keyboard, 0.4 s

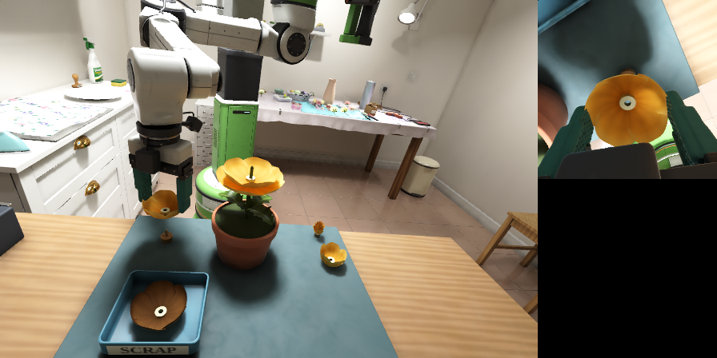R -162 296 417, 0 100 0, -97 0 25, 73. Camera 410, 7 47 88, 99 -14 0

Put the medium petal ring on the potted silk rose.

> d19 r86 s1 x3
